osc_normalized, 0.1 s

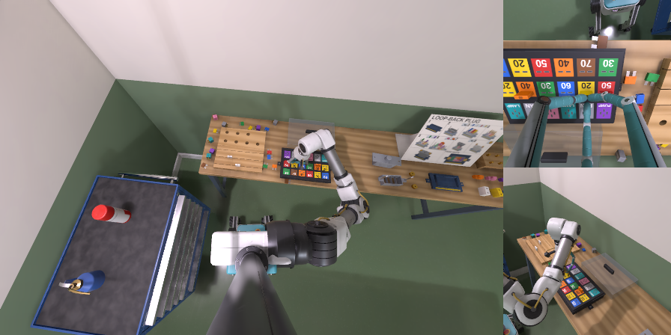R 463 -268 66, 14 -2 -99, 61 79 8, 6, tips 0 -7 197, 7 4 197, -11 6 200. Base. Camera 32 -7 1082, 36 0 -93, -1 -100 0

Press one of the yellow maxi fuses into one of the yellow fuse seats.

[0.000, 0.000, 0.000, 0.000, 0.000, 0.000, 0.76, 0.000, -0.009, 0.009, 0.003, 0.001, 0.009, 0.000, 0.000, 0.000, 0.000, 0.000, 0.000]
